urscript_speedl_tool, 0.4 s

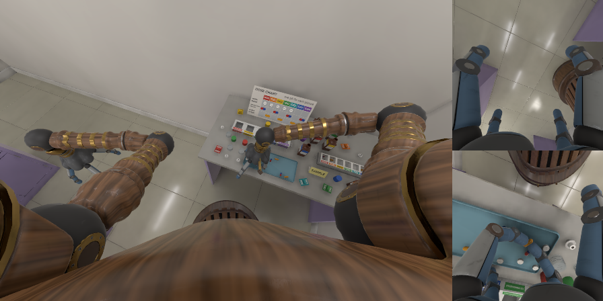R 165 829 335, 0 100 -1, -68 1 73, 6, tips 0 -12 162, 133 0 168, 0 14 162, -133 0 168. L -681 768 286, 0 100 0, 67 0 74, 195, tips 0 110 179, 110 0 179, 0 -110 179, -110 0 179. Camera 839, 0 90 44, 100 0 0

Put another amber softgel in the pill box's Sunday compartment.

speedl(in_tool([0.000, -0.001, -0.076, 0.00, 0.00, 0.00]), a=5) # right
rq_move(250) # right
set_thumb([0.000, 0.000, 0.000]) # right
set_index([0.000, 0.000, 0.000]) # right
set_middle([0.000, 0.000, 0.000]) # right
set_ring([0.002, 0.000, 0.003]) # right
speedl(in_tool([0.000, 0.000, 0.000, 0.00, 0.00, 0.00]), a=5) # left
rq_move(0) # left
set_thumb([0.000, 0.000, 0.000]) # left
set_index([0.000, 0.000, 0.000]) # left
set_middle([0.000, 0.000, 0.000]) # left
set_ring([0.000, 0.000, 0.000]) # left
